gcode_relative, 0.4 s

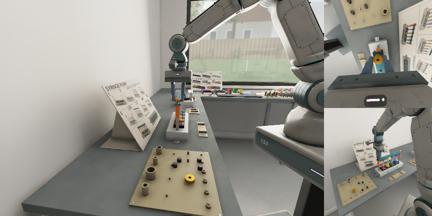R 491 -230 198, 0 0 -100, 90 -43 -1, 29. Camera 679 421 338, -17 -95 -26, -98 18 -1

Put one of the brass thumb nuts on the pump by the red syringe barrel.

G91 G1 X-0.7 Y0.3 Z-0.2 A-0.3 B-0.2 C-46.0 S19.0
